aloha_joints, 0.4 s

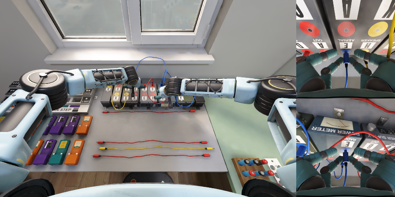R joints 83 31 -109 94 50 -53 -19, 573 -95 84, 51 9 -86, -17 98 0, 32, tips 19 -24 109, 19 24 109, -19 13 132, -19 -13 132. L joints 83 16 -111 67 61 -51 -22, 649 85 83, 51 1 -86, 0 100 1, 32, tips 19 24 109, 19 -24 109, -19 -11 133, -19 15 133. Torso joints 724. Base. Head 0 53. Camera 128 -1 636, 60 0 -80, 0 -100 0
[1.457, 0.280, -1.932, 1.171, 1.072, -0.892, -0.383, 0.28, 0.019, 0.024, 0.109, 0.019, -0.024, 0.109, -0.019, -0.011, 0.133, -0.019, 0.015, 0.133, 1.449, 0.547, -1.907, 1.634, 0.876, -0.928, -0.332, 0.29, 0.019, -0.024, 0.109, 0.019, 0.024, 0.109, -0.019, 0.013, 0.132, -0.019, -0.013, 0.132, 0.724, 0.000, 0.000, 0.000, 0.001, 0.925]

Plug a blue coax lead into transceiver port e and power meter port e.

[1.455, 0.265, -1.938, 1.154, 1.082, -0.888, -0.386, 0.29, 0.019, 0.024, 0.109, 0.019, -0.024, 0.109, -0.019, 0.005, 0.126, -0.019, 0.001, 0.127, 1.445, 0.548, -1.907, 1.624, 0.883, -0.920, -0.343, 0.28, 0.019, -0.024, 0.109, 0.019, 0.024, 0.109, -0.019, -0.008, 0.123, -0.019, 0.008, 0.123, 0.724, 0.000, 0.000, 0.000, 0.001, 0.925]
